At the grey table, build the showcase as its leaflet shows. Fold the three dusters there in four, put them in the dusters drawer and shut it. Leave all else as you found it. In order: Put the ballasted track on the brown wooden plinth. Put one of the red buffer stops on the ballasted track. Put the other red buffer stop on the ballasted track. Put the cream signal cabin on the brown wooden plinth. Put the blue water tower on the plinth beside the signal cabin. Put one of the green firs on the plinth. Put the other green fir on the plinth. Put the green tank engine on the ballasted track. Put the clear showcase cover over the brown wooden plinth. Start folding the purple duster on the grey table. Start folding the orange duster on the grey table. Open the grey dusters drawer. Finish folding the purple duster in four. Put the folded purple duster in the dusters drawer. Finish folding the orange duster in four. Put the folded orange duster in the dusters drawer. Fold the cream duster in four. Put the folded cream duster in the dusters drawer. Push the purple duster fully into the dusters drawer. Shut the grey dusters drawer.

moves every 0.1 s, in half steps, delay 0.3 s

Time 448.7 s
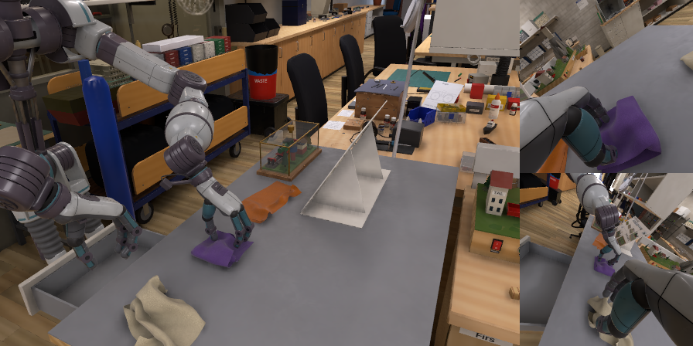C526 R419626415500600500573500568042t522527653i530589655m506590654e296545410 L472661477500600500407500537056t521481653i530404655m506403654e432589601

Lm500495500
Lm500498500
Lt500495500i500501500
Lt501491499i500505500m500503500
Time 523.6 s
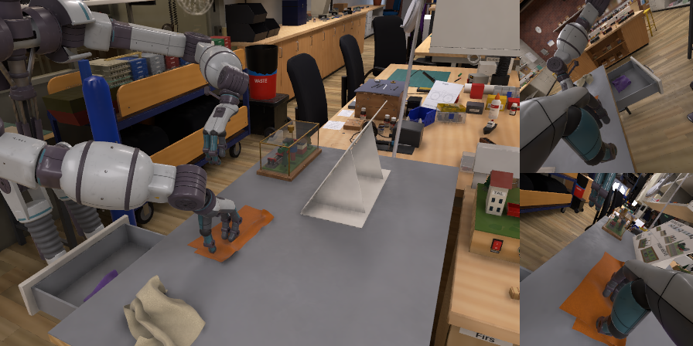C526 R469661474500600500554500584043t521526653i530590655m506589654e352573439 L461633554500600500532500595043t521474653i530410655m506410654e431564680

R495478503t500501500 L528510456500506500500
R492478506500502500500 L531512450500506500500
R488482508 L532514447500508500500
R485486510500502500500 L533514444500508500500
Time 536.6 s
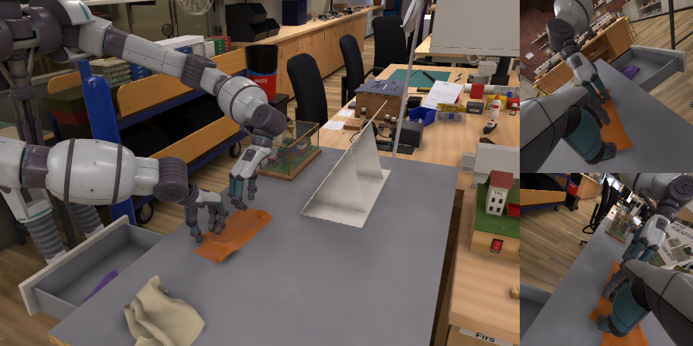C526 R458661485500600500559500580035t522530653i530586654m506586654e343573433 L484655517500600501552499585039t521472653i530412655m506412654e440578626

Rt500505500m500496500
Rt500504500i500495500m500496500
Rt500505500i500494500m500496500
R498510496t500505500i500494500m500496501
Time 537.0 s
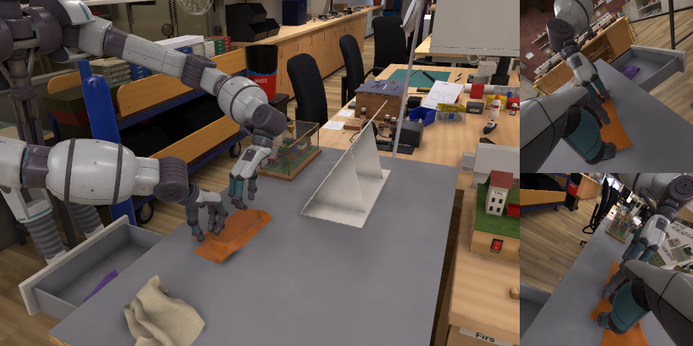C526 R459661485500600501559499580024t522536654i530581655m506581654e343573433 L484655518500600501552500585039t521472653i530412655m506412654e440578626

Rt500505500i500494500m500496501
Rt500505500i500494500m500495500
Rt500505500i500494500m500495500
Rt500505500i500494500m500495500
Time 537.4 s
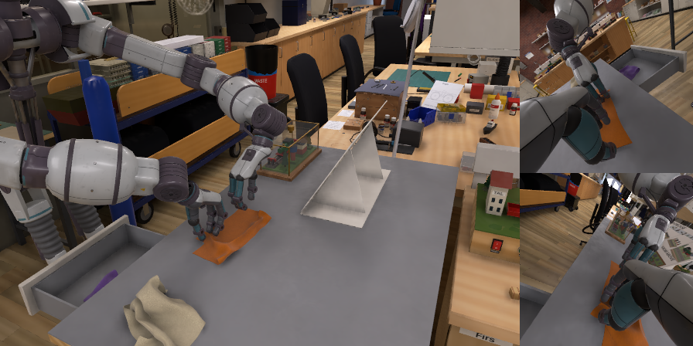C526 R459661485500600501559499580012t522542654i530574655m506575655e343573433 L484655517500600501552500585039t521472653i530412655m506412654e440578626

Rt500505499i500493499m500495500
Rt500506499i500493499m500495500
Ri500498500m500495500
Rt499501500m500495500
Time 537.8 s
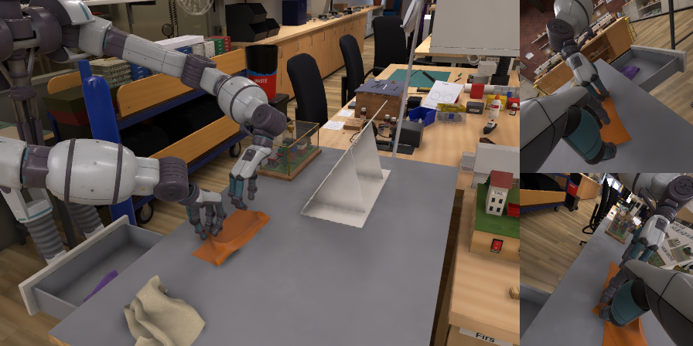C526 R459661485500600501559499580002t522546654i530568655m506570654e343573433 L484655517500600501552500585039t521472653i530412655m506412654e440578626

Rm500495500
Rt500503499i500497499m500499500
Rt501512496i500492497m500498498
Rt502520493i499487495m500496497
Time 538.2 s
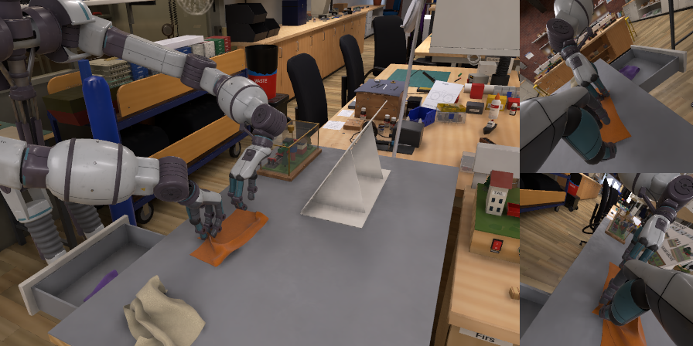C526 R459661485500600501559499580000t522546654i530567655m506565655e343573433 L484655517500600501552500585039t521472653i530412655m506412654e440578626

Rt502525491i499484494m500494497
hold
Rm501494497
hold
hold
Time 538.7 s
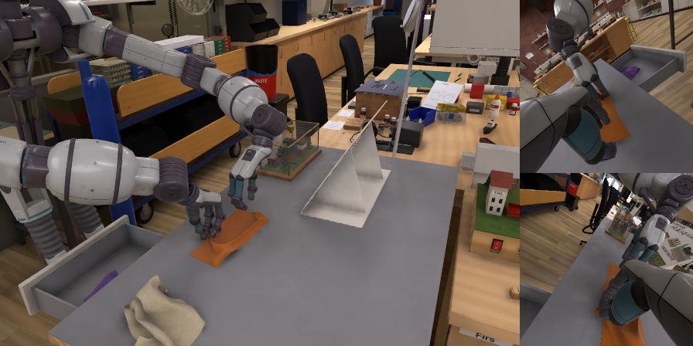C526 R459661485500600501559499580000t522547654i530566655m505564654e343573433 L484655517500600501552499585039t521472653i530412655m506412654e440578626

hold
R499498498 L502500499
R499494498
R499488498
R500480500
R498474501
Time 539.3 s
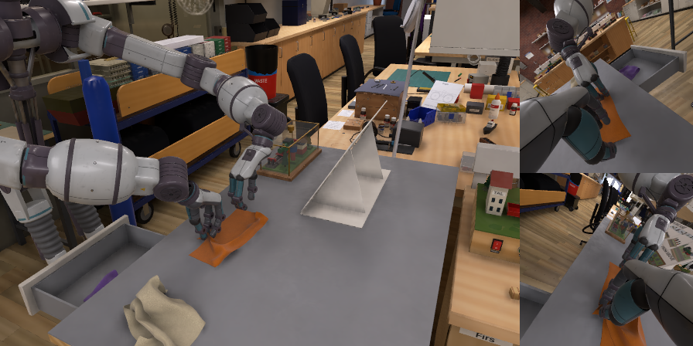C526 R459660485500600500559500580000t522547654i530566655m506564654e343572433 L485655517500600501552500585039t521472653i530412655m506412654e440578626

R498476501
R499486498
R500496500
hold
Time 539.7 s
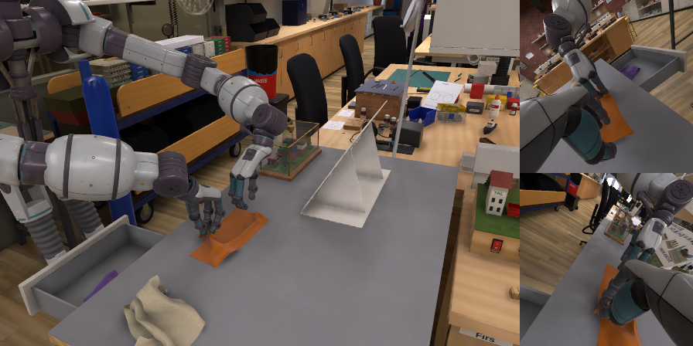C526 R458655485500600500559500580000t522547654i530566655m506564654e343570431 L485654517500600500552499585039t521472653i530412655m506412654e440578626

hold
hold
hold
hold
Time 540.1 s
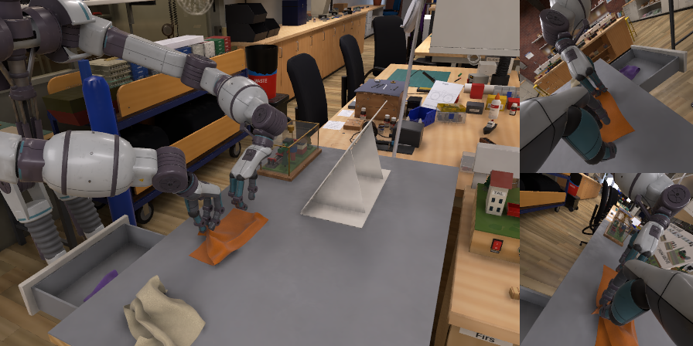C526 R459655485500600500559500580000t522547654i530566655m506564654e343570431 L485654517500600501552499585039t521472653i530412655m506412654e440578626

R498504501
hold
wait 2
L498498501500494500500
L497498499500488500500t500501500i500499500
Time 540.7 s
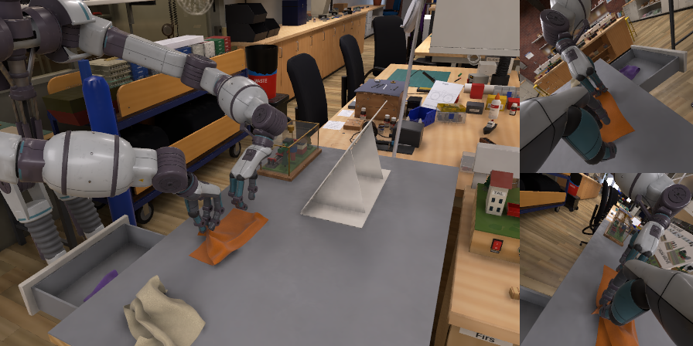C526 R458655485500600500559500580000t522547654i530566655m506564654e343570431 L485655517500600501552499585039t521472653i530412655m506412654e440578626

L497496499498480501500
L496496497498474501500m500499500
L498496501500468500500
R500500500 L497496499500468500500t500501500
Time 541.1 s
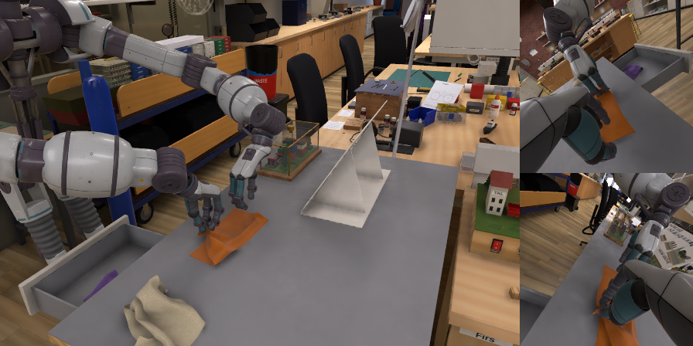C526 R458655485500600500559500580000t522547654i530566655m506564654e343570431 L484654517500600500546500589040t521472653i530411655m506412654e440578629

L497496499498468501500
L496498497498466501500i500499500m500499500e500490533
L496498497500466500500
L497496499499466498500
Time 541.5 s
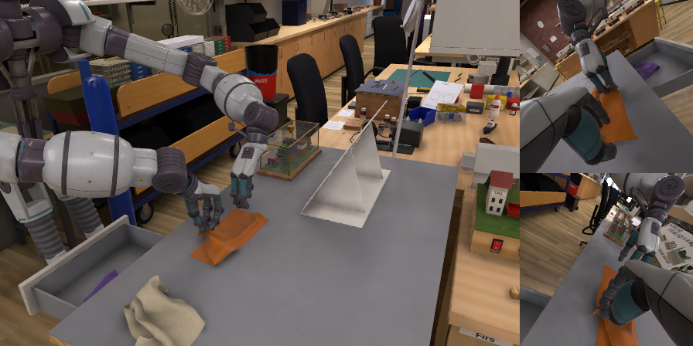C526 R458655485500600500559500580000t522547654i530566655m506564654e343570431 L484653517500600500524500597042t521473653i530411655m506411654e439578636

L496494500499468498500
L496496500500468500500
L496498497498466501500
L496504497498466501500
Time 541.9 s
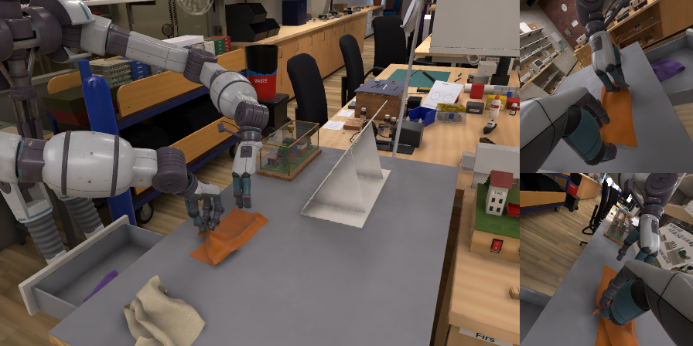C526 R458655485500600500559500580000t522547654i530566655m506564654e343570431 L483652517500600500500500600043t521473653i530410655m506410654e440575642

L496506497499466498500
L498506496499466498500e502494508
L496508495500466500500
L496510497500466500500
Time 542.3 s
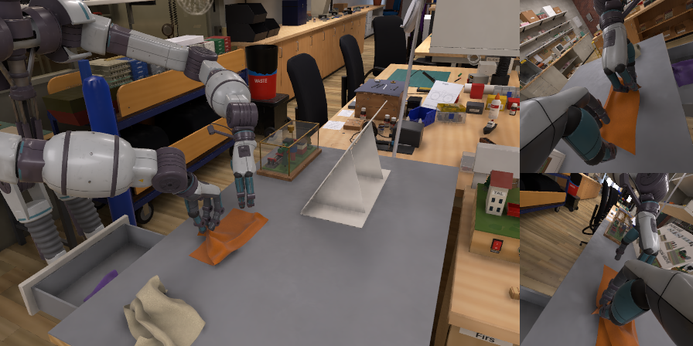C526 R458655485500600500559500580000t522547654i530566655m506564654e343570431 L483652516500600500476500597043t521473653i530410655m506410654e439575646

L496508495500468500500
L496508497500468500500
L498506496500466500500
L498508496502466499500
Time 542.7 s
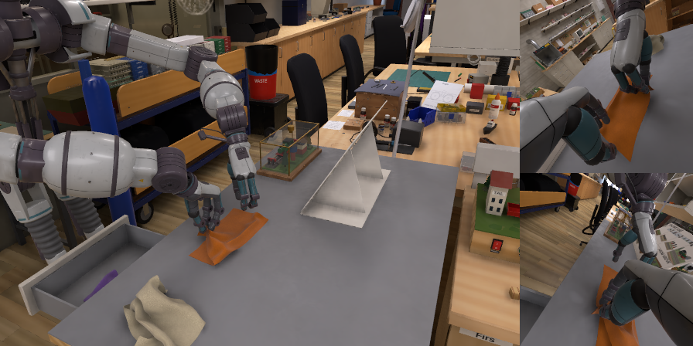C526 R458655485500600500559500580000t522547654i530566655m506564654e343570431 L482654515500600499454500589043t521473653i530410655m506410654e439576646

L496508495502466499500
L496508495499466498500
L496506497499468498500
L496508497500472500500
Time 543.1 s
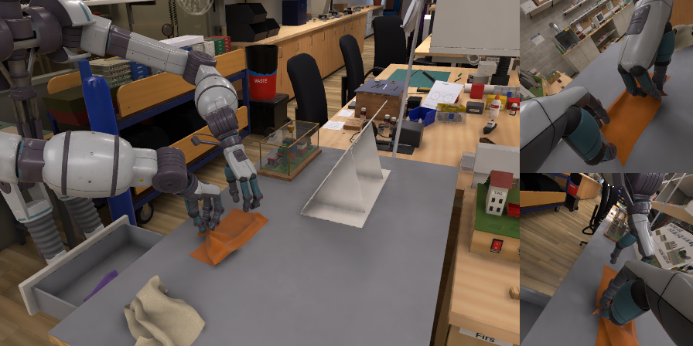C526 R458655485500600500559500580000t522547654i530566655m506564654e343570431 L481655514500600500434500575043t521473653i530410655m506410654e437580645

L498504496500478500500
L498506496502484499500e498506487
L499504498502490499500
L500500500
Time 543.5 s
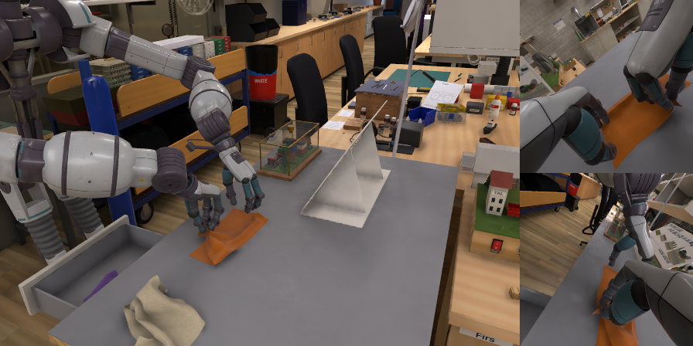C526 R458655485500600500559500580000t522547654i530566655m506564654e343570431 L481656514500600499420500560043t521473653i530410655m506410654e436585642

hold
hold
hold
hold
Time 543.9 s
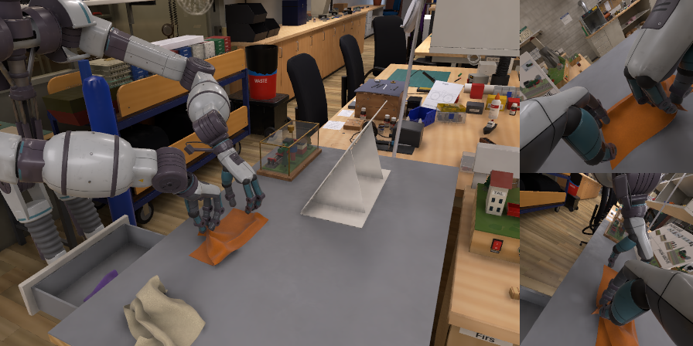C526 R458655485500600500559500580000t522547654i530566655m506564654e343570431 L481657514500600500418500557043t521473653i530410655m506410654e436585641

hold
L500502500
hold
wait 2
L499504498
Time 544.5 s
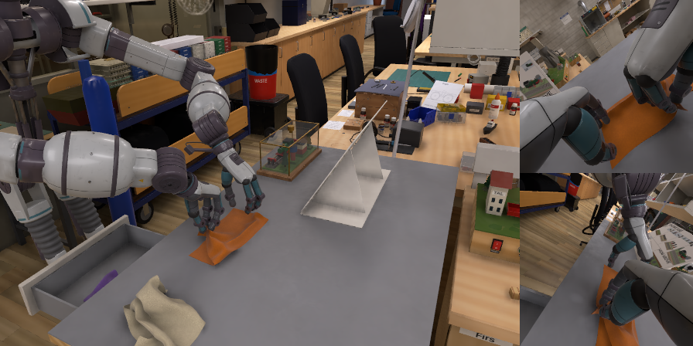C526 R458655485500600500559500580000t522547654i530566655m506564654e343570431 L481657514500600500418500557043t521473653i530410655m506410654e436585641

L497510499
L497512499
L500512500t500501500
L500510500
L498510501
hold
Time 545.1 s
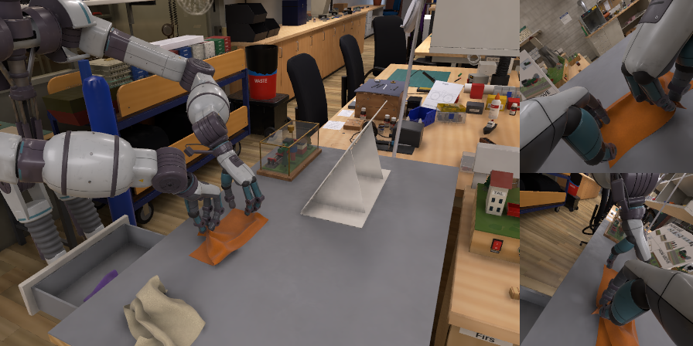C526 R458655485500600500559500580000t522547654i530566655m506564654e343570431 L480659513500600500418500557043t521474653i530410655m506410654e435586641

hold
hold
L500504500
L500512500
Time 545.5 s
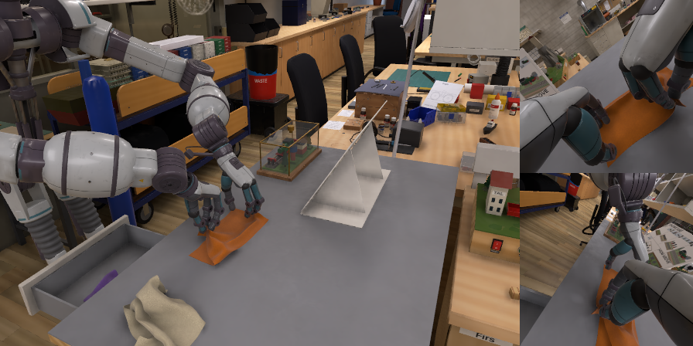C526 R458655485500600500559500580000t522547654i530566655m506564654e343570431 L480660514500600500418500557044t521474653i530410655m506410654e435587641

L500516500
L500514500
L500512500
Li500499500
Lm500499501
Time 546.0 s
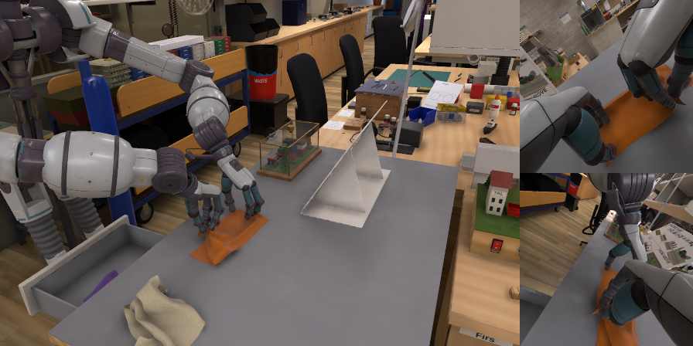C526 R458655485500600500559500580000t522547654i530566655m506564654e343570431 L480662513500600500418501557043t521474653i530411655m506410654e435588641

Lt501500500
L500510500
Li501499500
Lm500498501
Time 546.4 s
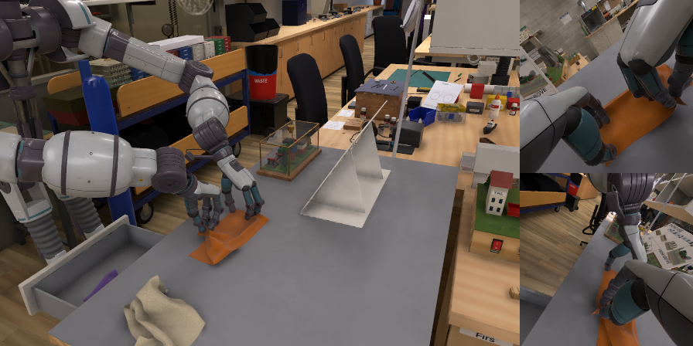C526 R458655485500600500559500580000t522547654i530566655m506564654e343570431 L480662513500600500418501557044t521474653i530410654m506410654e434588640

Li501498501
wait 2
Lt501496500i500502500m500503500
L500508500t500495500i500506500m500505500
hold
Lt500495500i500506500m500505500
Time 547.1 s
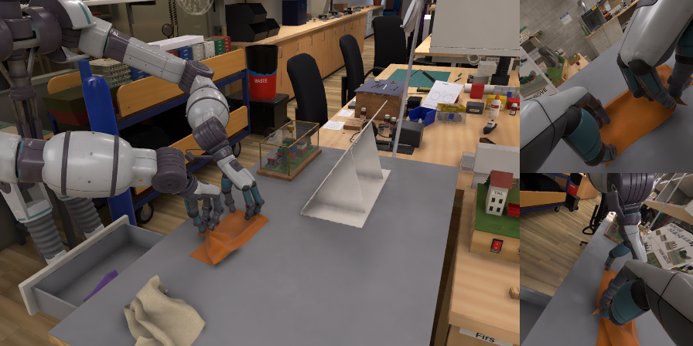C526 R458655485500600500559500580000t522547654i530566655m506564654e343570431 L480662513501600499418501557042t521473653i530411655m506412654e434588641

Lt500496500i500506500m500505500
Lt500496500i500506500
L496510502t500496500i500506500m500505500
Lt500495500i500507499m500504500
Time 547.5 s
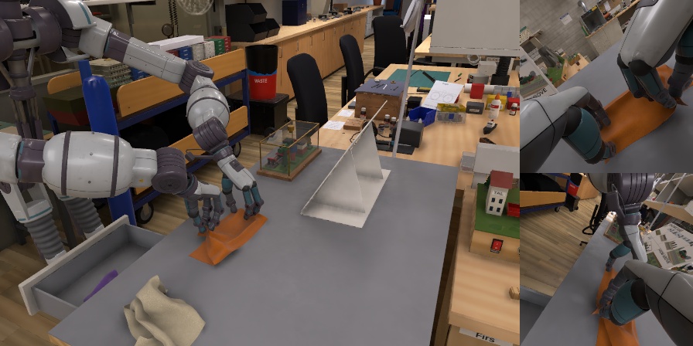C526 R458655485500600500559500580000t522547654i530566655m506564654e343570431 L480662513501600499418501557031t521469653i530417655m506417654e435588640

Lt500495500i500507499m500504500
L499510503t500495500i500506500m500504500
Lt500495500i500505500m500504500
Lt500494500i500505500m500504500
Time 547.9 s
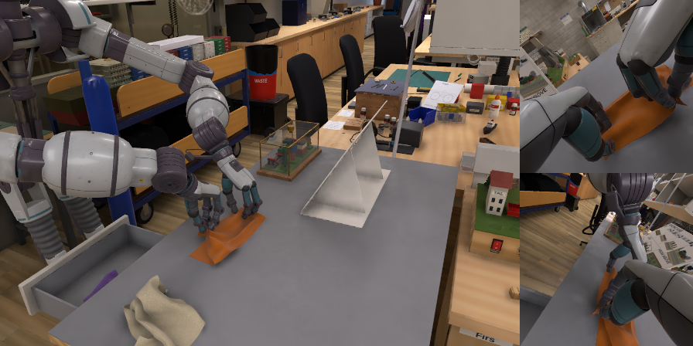C526 R458655485500600500559500580000t522547654i530566655m506564654e343570431 L480662513501600499418501557021t521465653i530424655m506423654e434588641

Lt500494500i500506500m500504501
Lt500493499i500501499m500504500
L499512503t500492499m500505500
Lt500497499i500500499m500506499
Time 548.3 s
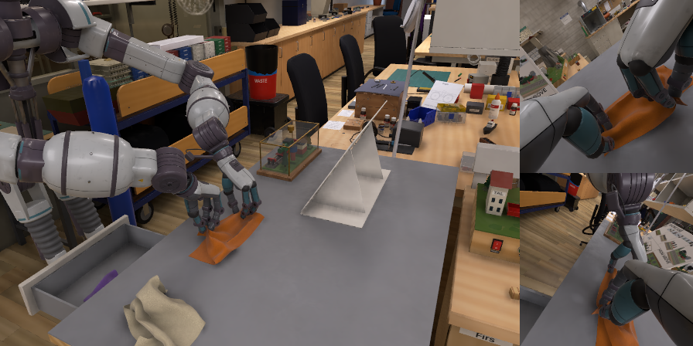C526 R458655485500600500559500580000t522547654i530566655m506564654e343570431 L480662513501600499418501557013t521461654i530427655m506427655e434588640

Lt501494498i500504499m500501499
L499510503t501486496i500509498m500503498
Lt502478493i499514496m500505497
Lt502476492i499514495m500507497
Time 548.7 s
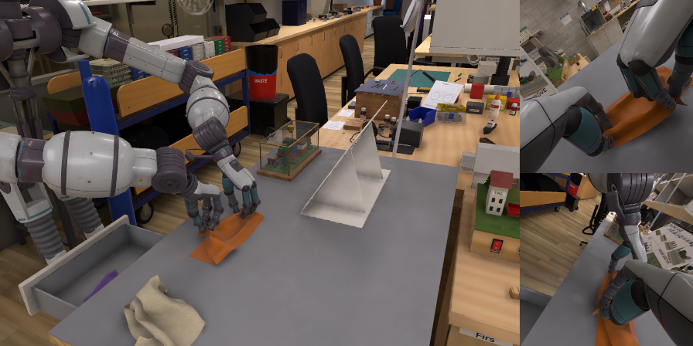C526 R458655485500600500559500580000t522547654i530566655m506564654e343570431 L480662513501600499418501557010t521459654i530428654m506430654e434588640

hold
L501510502t501481493i500510496
hold
hold
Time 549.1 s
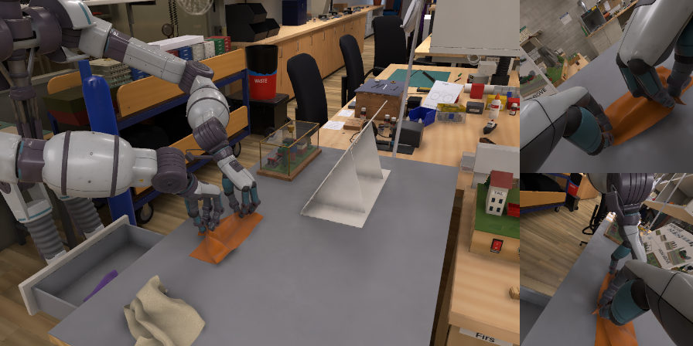C526 R458655485500600500559500580000t522547654i530566655m506564654e343570431 L480662513501600499418501557000t523453653i530433653m505432653e434588641

hold
L500500500
L499496498
L499488498
L496480497
L497474499
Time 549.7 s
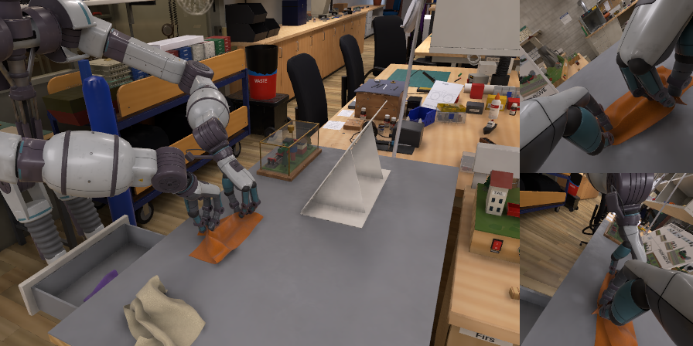C526 R458655485500600500559500580000t522547654i530566655m506564654e343570431 L480662513500600500418500557000t523453652i530433653m505432653e435588640

L497474499
L499472498
L498474496
L499484498
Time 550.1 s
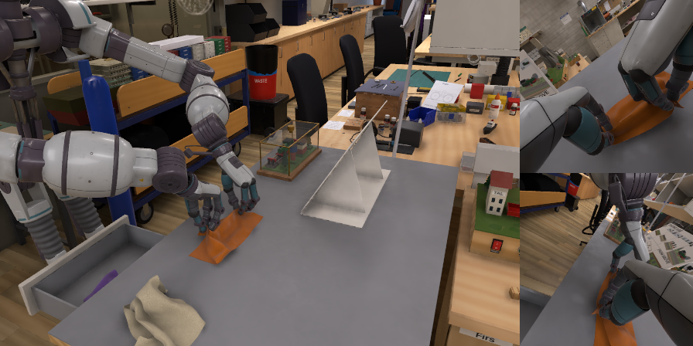C526 R458655485500600500559500580000t522547654i530566655m506564654e343570431 L480658513500600500418501557000t523453652i530433653m505432653e435586641

hold
hold
hold
hold
